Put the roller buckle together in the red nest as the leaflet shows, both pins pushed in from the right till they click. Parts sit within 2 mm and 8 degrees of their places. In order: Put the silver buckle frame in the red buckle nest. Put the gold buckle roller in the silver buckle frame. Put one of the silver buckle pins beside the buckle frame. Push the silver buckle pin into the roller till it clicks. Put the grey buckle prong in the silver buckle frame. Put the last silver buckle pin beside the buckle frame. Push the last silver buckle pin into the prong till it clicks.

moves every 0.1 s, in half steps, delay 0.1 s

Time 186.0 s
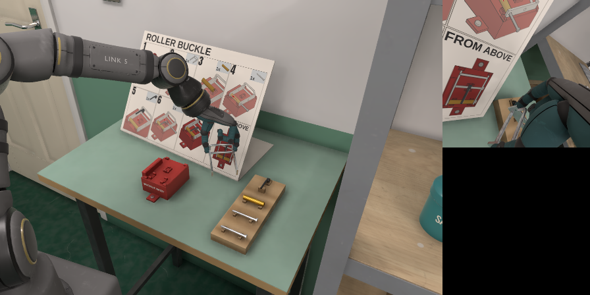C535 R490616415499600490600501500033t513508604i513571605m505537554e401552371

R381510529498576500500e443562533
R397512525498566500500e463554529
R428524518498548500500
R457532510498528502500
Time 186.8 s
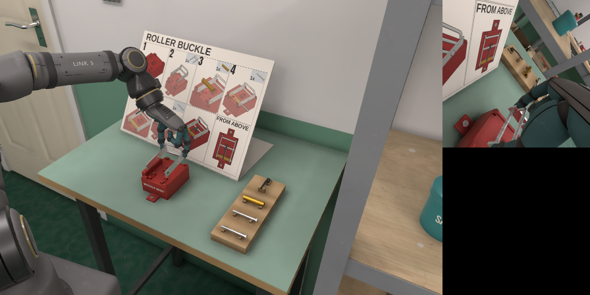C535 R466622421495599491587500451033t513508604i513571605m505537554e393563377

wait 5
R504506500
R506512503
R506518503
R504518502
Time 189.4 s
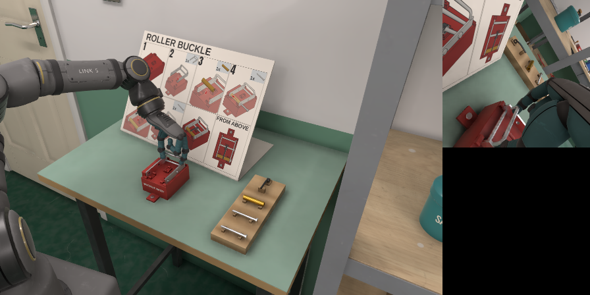C535 R466627420493599485586499450025t508514604i511566606m505537553e395567380

Rt502486501i500517500m500500505
Rt503480499i501521498m500500505
Rt503480499m500500505
Rt505480499i501509498m500500504
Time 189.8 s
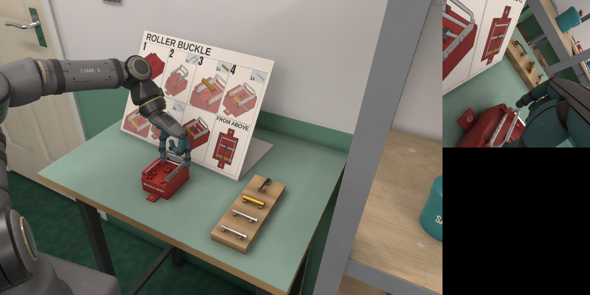C535 R467627420492599486587500450038t506510605i512584605m505537559e395566380

Rt508479498m500500503
Rt511475496
Rt508481494
R502490498t501495499
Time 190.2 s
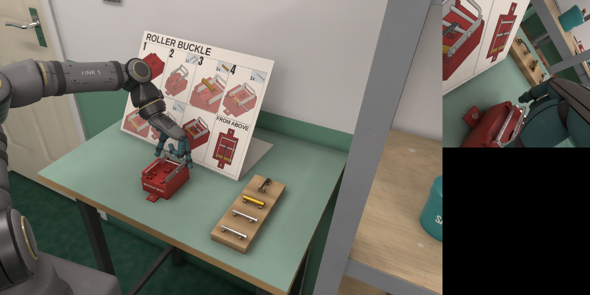C535 R466629421492599485587500450064t515486602i512589604m505537562e395567380

R502478500t498503501
R502466500506500497500t497506502
R500458498517500491500
R500462496523500488500
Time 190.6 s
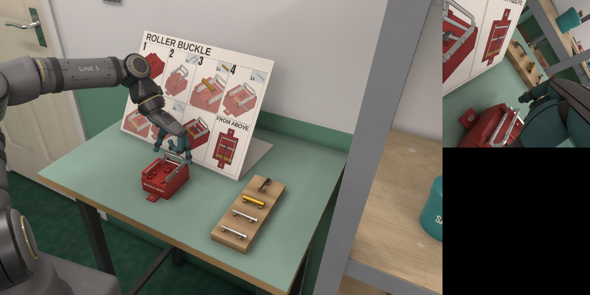C535 R466624421494599489587500450061t513489603i512589604m505537562e394564378

R499470494523500488500
R500482496517500491500
hold
hold
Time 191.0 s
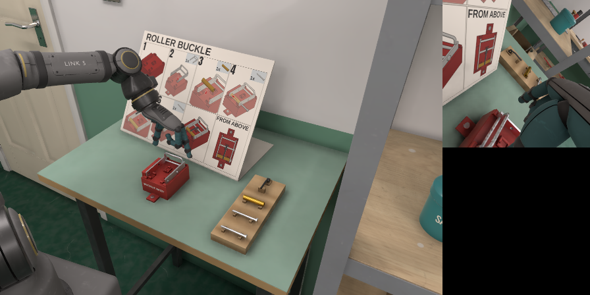C535 R466620420499600500587501450061t513489603i512589604m505537562e390561374

hold
R508488497500494498500t500504501i501499500
R517476491500486498500t500510499i500494501
R534478479500470500500t500514495i500489496
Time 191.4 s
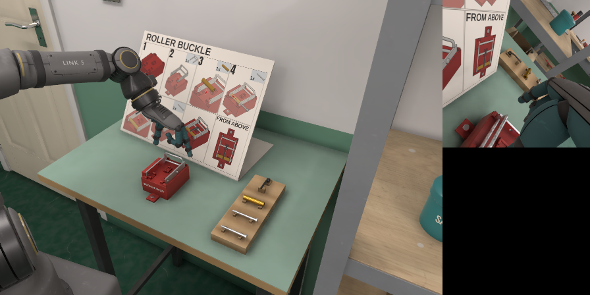C535 R467619420500600500588500453055t513493604i513586604m505537562e390560373

R553490467500454500500t500515488i500485489
R570502456500438500500t500512488i500487487
R579508453500430500500t501511492i501490491
R581510449500426500500t501511496i501490496
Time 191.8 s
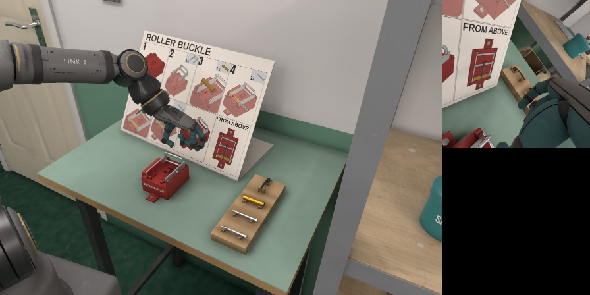C535 R477618414500600500598501483029t513511592i513568592m505537562e393551366

R583512449500424500500t501508499i501491499
R585512448500424500500t501505499i501489500
R583514449500424500500t500503499i500495500
R579510453502430500500t501506500i501496500
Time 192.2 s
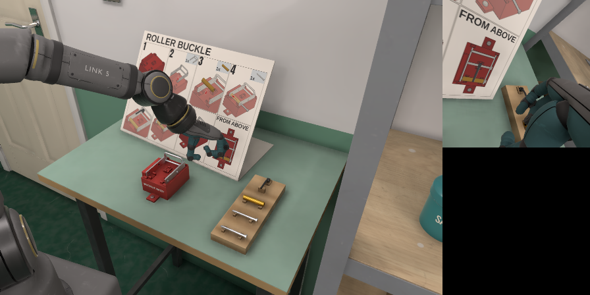C535 R491621405499600499596502526015t514519590i514556592m505537562e409539355

R572506456502436498500t500500499i501497499e605470429
R568502460502440498500t500499500i500498500e587484446
R566502458502440498500t500502500e576496465
R568504460502440498500
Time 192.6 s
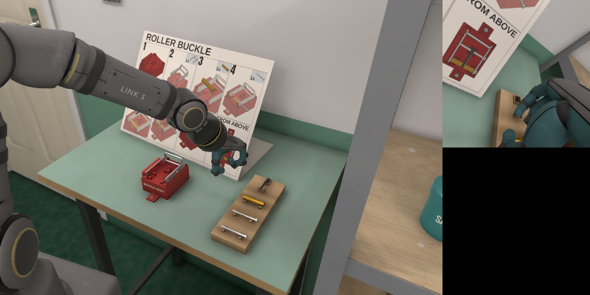C535 R502622398499600499581502559012t514521590i515554591m505537562e426535346

R566512460502440498500i500499500
R561524465502444498500t500505498i501494497m500500499
R547534474502460498500t500501500i500501500m500500501
R527540486i499502501
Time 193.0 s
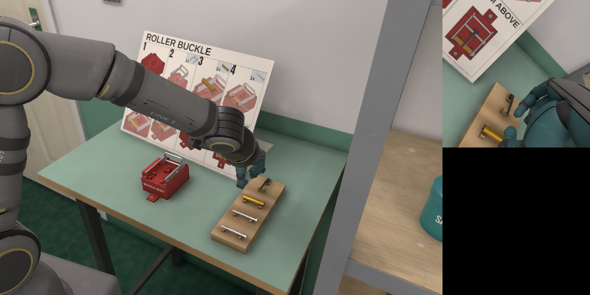C535 R512625392499600499558501581006t514526590i515551590m505537562e437538345

R511532495i499503502
hold
hold
hold
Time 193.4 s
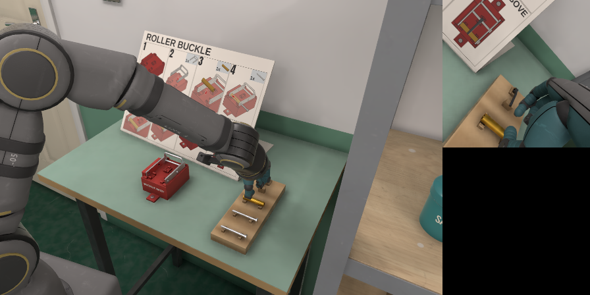C535 R514629391500600500556500583008t514524590i514554592m505537563e440539346

hold
R498514500
R498530500
R498542500
R498544500
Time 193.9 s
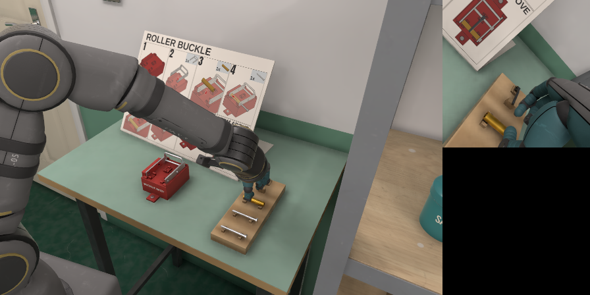C535 R513632391500600500556500583008t514524590i514555592m505537563e442540347

R498538500
R498530500
R500518500
hold
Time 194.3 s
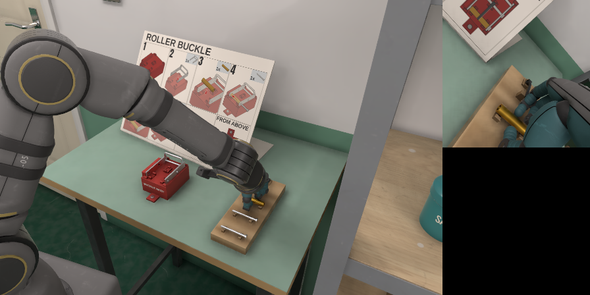C535 R513639391500600500556500583008t514524590i514554592m505537563e444542348

R500504500
hold
hold
R500500500
R500496500
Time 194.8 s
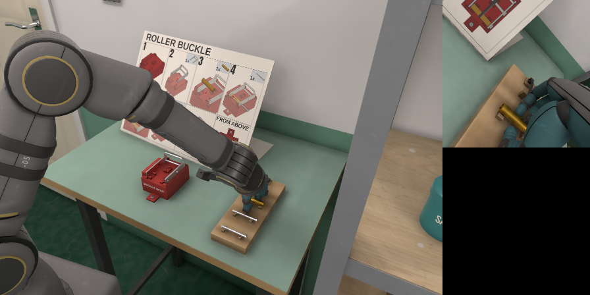C535 R513639391500600500556500583008t514524590i515554591m505537563e444542348

hold
R500496500
hold
hold
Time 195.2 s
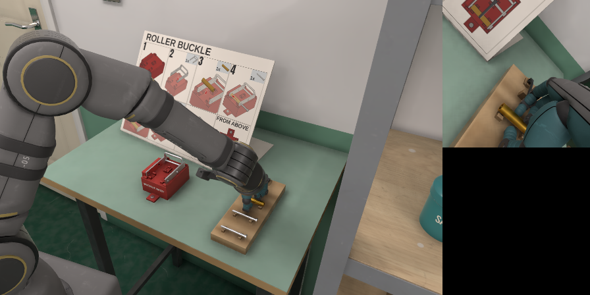C535 R513638391500600500556500583008t514524590i514554592m505537563e444542348

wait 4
R500500502
hold
hold
Rt501505500i501494500
hold
Rt500504500i501494499
Ri501494499
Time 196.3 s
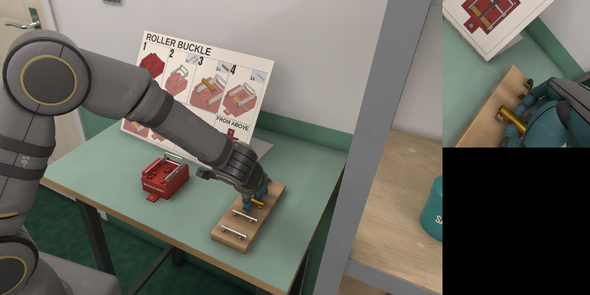C535 R513638391500600500556500583002t515528591i515550592m505537563e444542348

Rt500498500i500498499m500500499
Rt500500498i500497498m500500497
R500492500t500501498
R500480500t500504499i501495498m500500497
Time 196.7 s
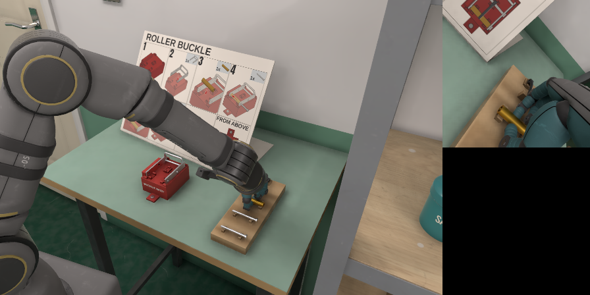C535 R513638391500600500556500583002t515527590i515548592m505537561e444542348

R498462500m500500497
R498444500
R479436506m500500497
R446436515t501504498
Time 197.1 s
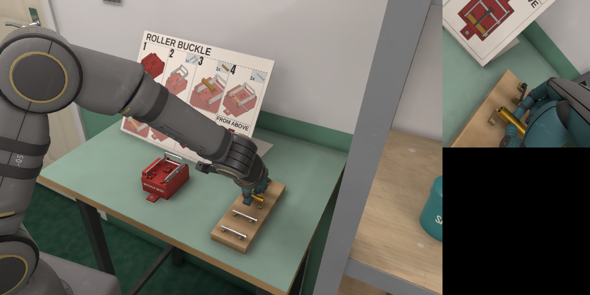C535 R513632391500600500556500583001t514528591i516547592m506537558e439539346

R411452528m500500498
R384472536
R370488538
R364496540
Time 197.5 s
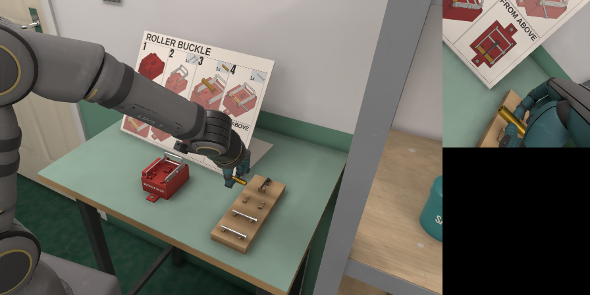C535 R498624396500600500556500583001t515528590i516547592m506537555e428534338

R362498540500498500500
R362500542
R370502540
R382504537500500500500
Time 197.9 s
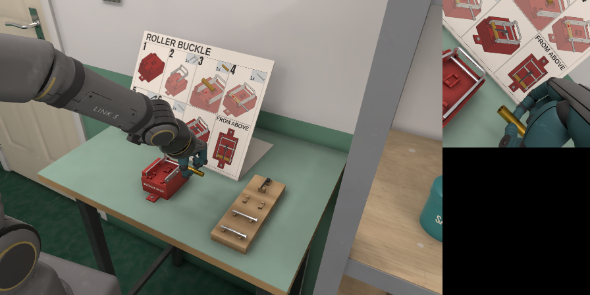C535 R474624402501600500555500583001t515528590i516547592m506537555e420532330

R409512528
R440524519
R469528509
hold
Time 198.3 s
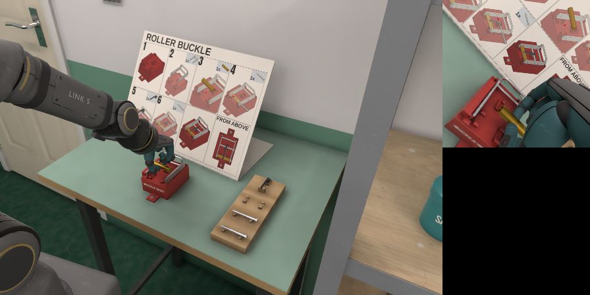C535 R460627407501600500555500583001t515528590i516547592m506537555e418532330

R498510502
hold
hold
hold
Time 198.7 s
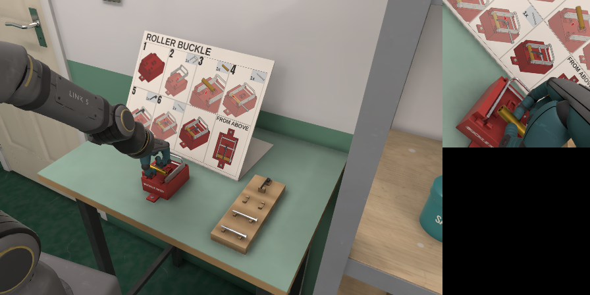C535 R459629407501600500555500583001t515528590i516547592m506537555e418532331

R498506500498500500500
R496514500498500498500
R498520500
R498520500
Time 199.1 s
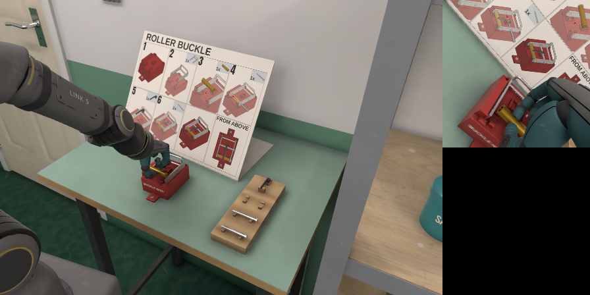C535 R458630407502600499555500583001t515528590i516547592m506537555e419532332

R500518502
R500516500
hold
hold
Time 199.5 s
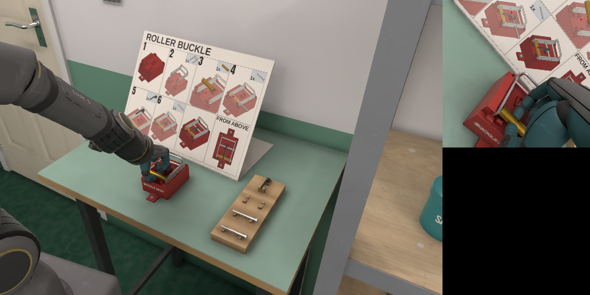C535 R458633407502600499555500583001t515528590i516547592m506537555e420532334

hold
hold
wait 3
R502500500
hold
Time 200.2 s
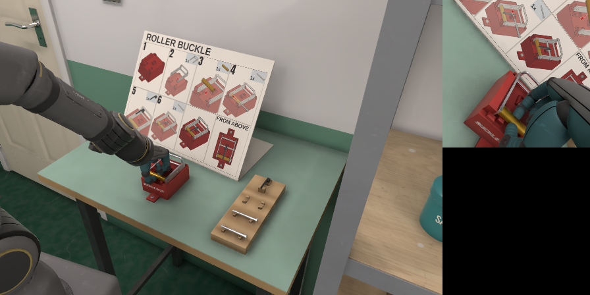C535 R458633407502600499555500583001t515528590i516547592m506537555e420532334

hold
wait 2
R502500502t500502499i500498499m500500499
Rt501500500i500499500m500500499
Rt500499500i500501500m500500501
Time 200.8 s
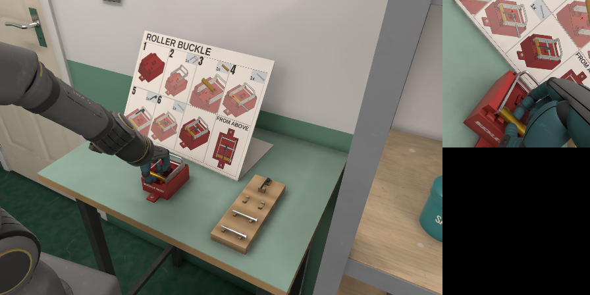C535 R458633407502600499555500583002t515528590i515547592m506537555e420532334

R502500500t500498500i500502500m500500501
Rt500498500i500503500
Rt500497500i500504500
Rt499497500i499505500
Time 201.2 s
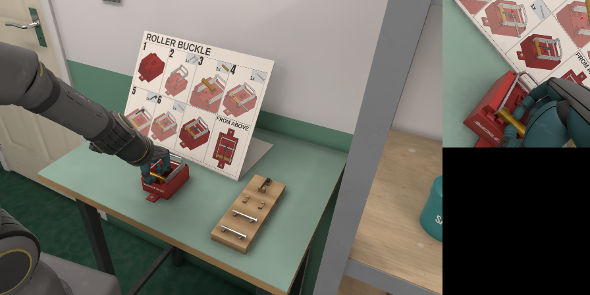C535 R459633407502600499555500583005t515525590i516548591m506537556e420532334

Rt500499500i499506501
Rt500501500
Ri499505501
hold
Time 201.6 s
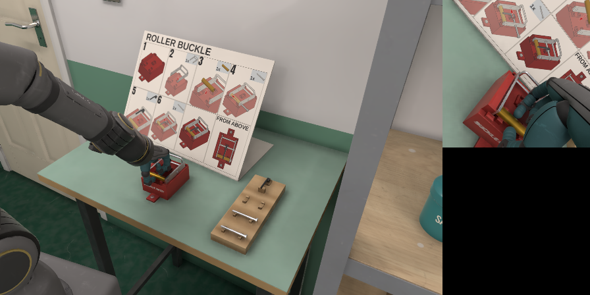C535 R458633407502600499555500583008t515524590i515552591m506537556e420532333

hold
R502490500
R504476500i500501501
R511460495m500500501
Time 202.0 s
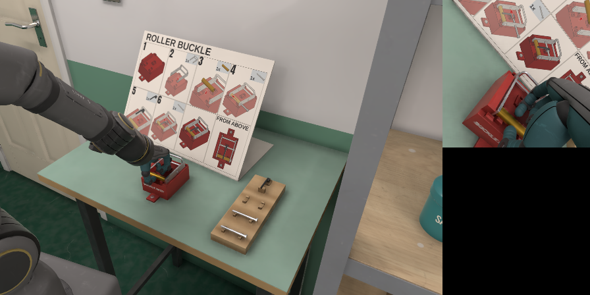C535 R459632407502600499555500583009t515525590i514555592m506537556e419532332

R523452488m500499504
R553458473500500502500i500499499m500500505
R582472457m500500504
R607486446500500502500m500500503
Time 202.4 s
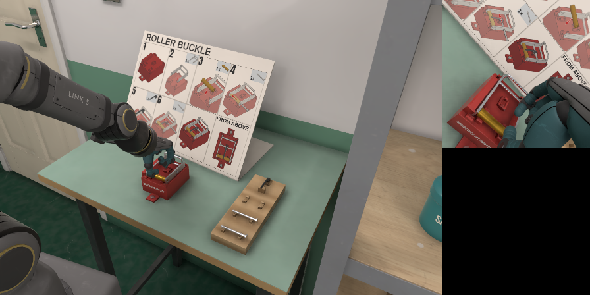C535 R464625404502600499556500583008t515524590i515555592m506537560e418532327

R620492439
R626496435
R629496433502502500500
R629496433
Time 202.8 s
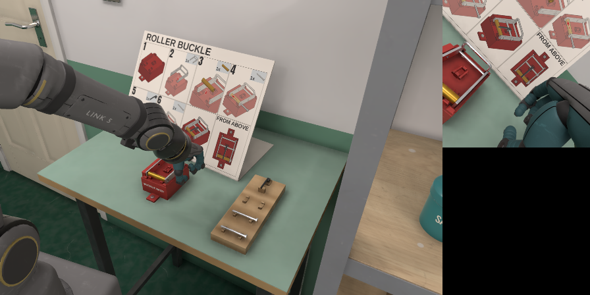C535 R483624393500600499556501583008t515524590i515554591m506536562e423532331

R626498435
R614506442
R595518450500500500500e555524553
R561530469
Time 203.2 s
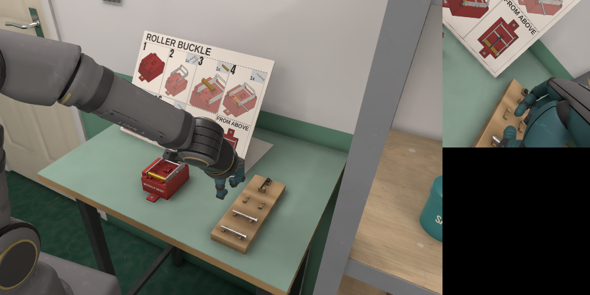C535 R504624383500600500557500582008t515524590i515554591m506536562e430535341

R532538483
R511530495
hold
hold
